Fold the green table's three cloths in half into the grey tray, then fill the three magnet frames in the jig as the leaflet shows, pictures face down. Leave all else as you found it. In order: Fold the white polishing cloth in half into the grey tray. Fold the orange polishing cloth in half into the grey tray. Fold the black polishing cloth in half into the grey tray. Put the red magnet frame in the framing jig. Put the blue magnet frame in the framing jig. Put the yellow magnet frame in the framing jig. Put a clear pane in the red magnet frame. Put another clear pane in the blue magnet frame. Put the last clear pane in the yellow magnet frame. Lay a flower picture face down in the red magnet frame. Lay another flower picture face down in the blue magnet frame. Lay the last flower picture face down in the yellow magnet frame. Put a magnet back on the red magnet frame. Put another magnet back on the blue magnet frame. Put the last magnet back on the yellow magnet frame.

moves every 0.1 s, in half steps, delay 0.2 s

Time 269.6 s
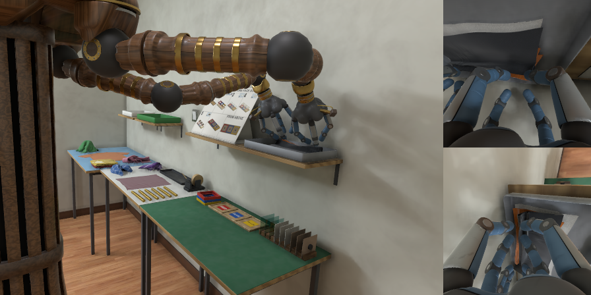C510 R596528547537585537408530524028t500476679i524500679m500524678r477500679e536468422 L572528583551584515415547525059t500540679i539500679m500461679r461500679e453495511

R436458456500500503500e483478452 L436458453i506500500
R430472453 L430474453
R428482452 L428484452498500504500
R426490454498500504500 L428490452
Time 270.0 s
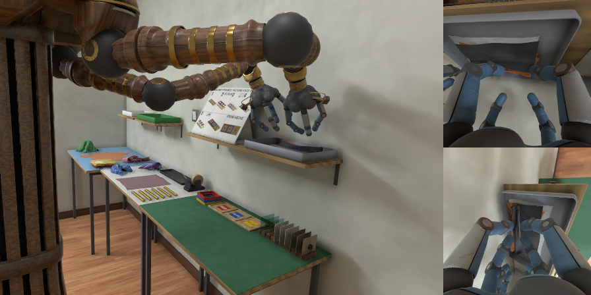C510 R583520537537585537408530524028t500476679i524500679m500524678r476500679e531462410 L559519573552584515416547525079t500549679i550500679m500450679r451500679e448496498

R425492452496500505500e476490453 L426494451498500504500e468512449
R425492452e476486453 L426494451496500505500e467508447
R426494451495500504500e474492454 L423496453496498505500e465512451
R428500452e474498457 L421502457496496505500e463518455
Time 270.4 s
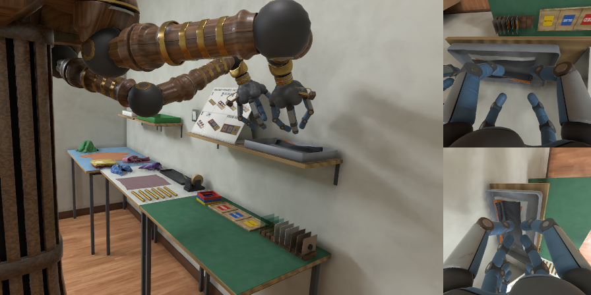C510 R568518526536586536407528524028t500476679i524500679m500524678r476500679e526460398 L544517562550585514415546525079t500549679i550500679m500450679r450500679e440500485

R430508456496498505500e475500458 L419508464495492504500e461522457
R434516457496498505500e476504463 L418514475495486504500e461522459
R439524464495500504500 L416522489494482502500
R447530470494500502500 L417530501491478502500
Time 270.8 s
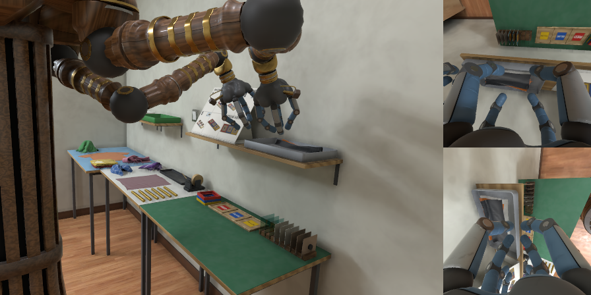C510 R554519517534588534407527523028t500476679i524500679m500524678r476500679e521459391 L528518554548586514413546520079t500549679i550500679m500450679r450500679e433503477

R457536477494500502500 L421538516491474502500
R466540486494500502500 L426538525491472502500e472528486
R474542490 L433540531493470501500e476522488
R479542493496500501500 L440540534492470499500e480518490
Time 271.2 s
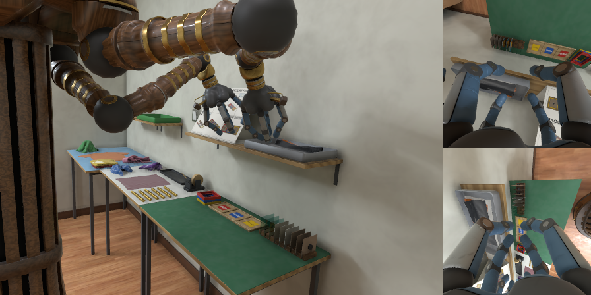C510 R543528510533589530406527522028t500476679i524500679m500524678r476500679e518462386 L509526556546587517411546499080t500549679i550500679m500450679r450500679e423512469

R481542495494500499500 L444542536492470499500
R483542498 L445542540492470499500
R486544501 L448542543492472499500
R487544503498500497500 L449542542492472496500e492514503
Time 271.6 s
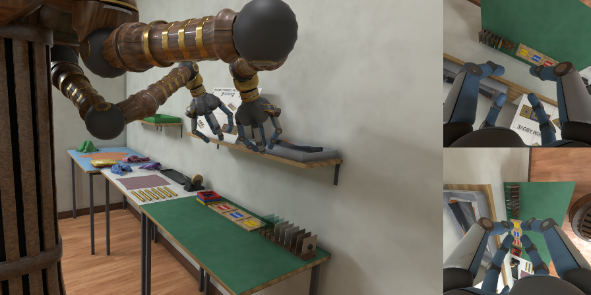C510 R540537509533590528406528521028t500476679i524500679m500524678r476500679e519467386 L497535564543588522415547476080t500549679i550500679m500450679r450500679e418517468

R487542503 L452542542492472496500
R485542504499502496500 L452542542492472496500
R485544507501502494500e505528506 L452544545491472495500
R486544508501500494500e504530505 L453546547491472495500
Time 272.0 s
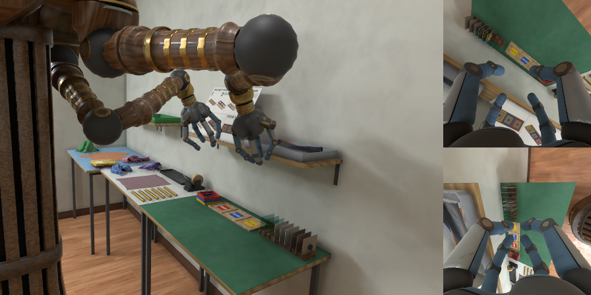C510 R538548509535590527407530522028t500476679i524500679m500524678r476500679e520474388 L487545574540588525424547455080t500549679i550500679m500450679r450500679e417521469

R486544508501500494500 L456546547491472495500
R487544510504500495500 L458546547489474493500
R487544513505500494500 L457548549489474493500e513504517
R486544511504500492500 L458548550489472493500
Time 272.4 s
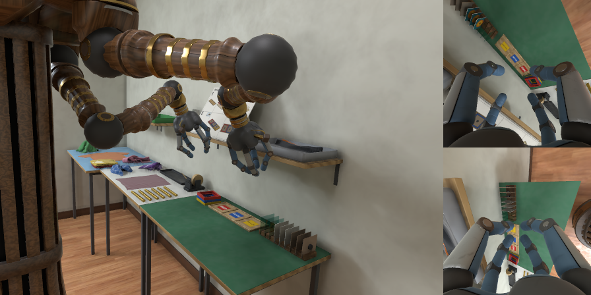C510 R536558511539588528408533522028t500476679i524500679m500524678r476500679e521482390 L478556584540588526438547437080t500549679i550500679m500450679r450500679e417524472

R487544513504500492500 L460548549489472493500
R488544514505500491500 L459548552491474492500
R487546515505500491500 L460548553490474490500
R487546515507500489500 L462550552490474490500
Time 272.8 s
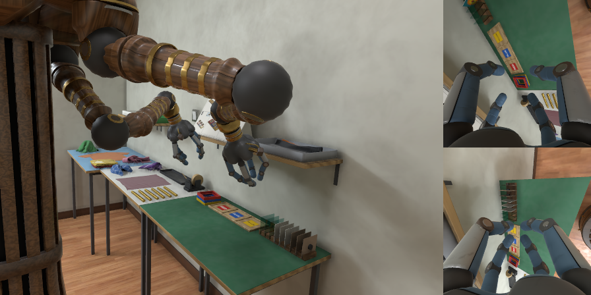C510 R534568514544584531410538523028t500476679i524500679m500524678r476500679e520492392 L469567596539588527456544422080t500549679i550500679m500450679r450500679e421525477

R489544519507500489500 L465550553488474491500
R489544519507500489500 L466550554488474491500e532500541
R489544521509500488500 L470550556490474490500e533500545
R490544523509500488500 L471550558489474489500e532504551
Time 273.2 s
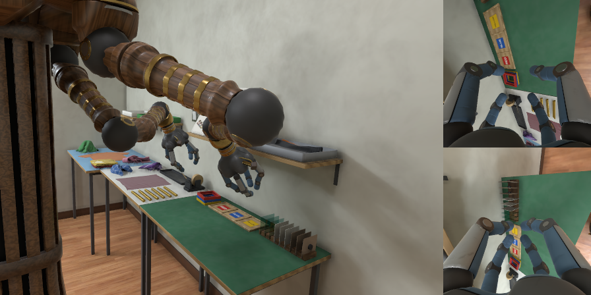C510 R532577518549580535413543525028t500476679i524500679m500524678r476500679e518502393 L463577606540588527473540412080t500549679i550500679m500450679r450500679e425527483

R491544525507500487500 L473548559487476490500e533506558
R491544527509500485500 L475548562487476490500e533504563
R492544529512500486500 L476548564487476490500
R493542531512500486500 L479548564487474490500
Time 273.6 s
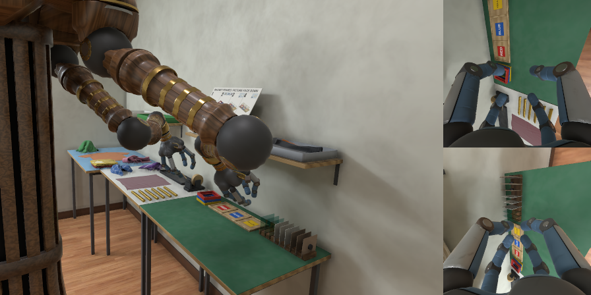C510 R531588524557571540418550528028t500476679i524500679m500524678r476500679e513518397 L457590621542587527496531405080t500549679i550500679m500450679r450500679e434528499

R493542533511500484500 L483548566489476489500
R494542535511500484500 L484548568489476489500
R494542538512500483500 L486548569487476490500
R495540539514500482500 L488548570486476488500
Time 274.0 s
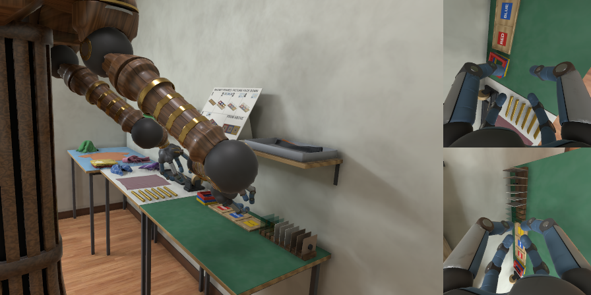C510 R531598532565561546424556533028t500476679i524500679m500524678r476500679e507531401 L453601636544586526516521404080t500549679i550500679m500450679r450500679e440529516

R498540540514500482500 L490548571486478488500
R498540540512500483500 L492544572489478489500e513498591
R497534535511500484500 L495538565490480490500
R498528530509500485500 L498530552491484492500
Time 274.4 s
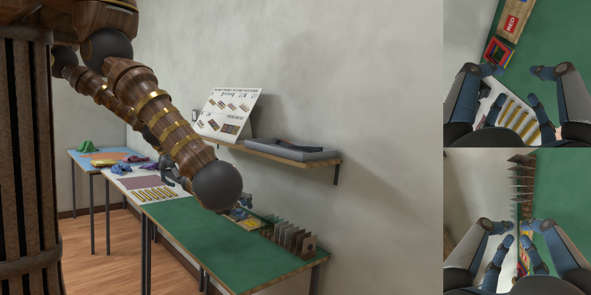C510 R531606540571549550431561538028t500476679i524500679m500524678r476500679e502540406 L452610649547585524532509406080t500549679i550500679m500450679r450500679e442530531

R499518521509500488500 L497520538494488495500
R498510514507500492500 L498514524496492495500
R498504507 L499506511
hold
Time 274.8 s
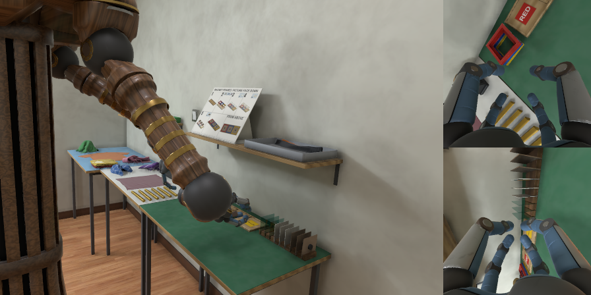C510 R531611546575538553437565542028t500476679i524500679m500524678r476500679e497549412 L452617660548584524543501410080t500549679i550500679m500450679r450500679e444529546

L497498500500500500500
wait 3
R500498500
L500500500
hold
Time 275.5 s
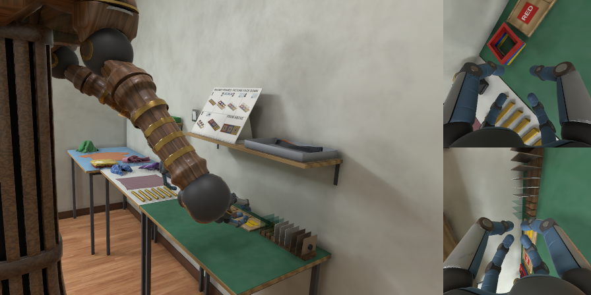C510 R531611547576537554437565543028t500476679i524500679m500524678r476500679e496550413 L452617661549584524544500410080t500549679i550500679m500450679r450500679e443529548

L497500500
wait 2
Lt500521502i511500501r506500502
Lt500522502
Lt500522501i511500500r510500499
